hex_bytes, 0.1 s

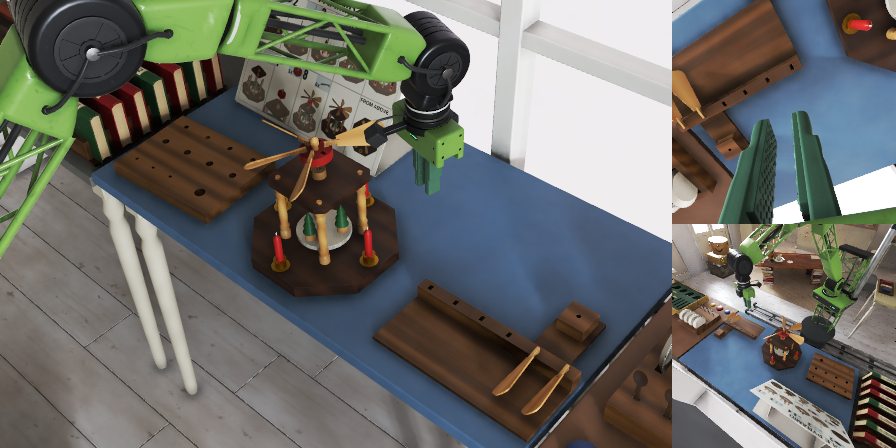R 81 914 1046, 1 100 1, -54 -1 84, 15. Base. Camera 1950, -4 68 73, 100 6 0

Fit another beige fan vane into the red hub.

7BB6ED8BB7F17FB7B0DB9800800800
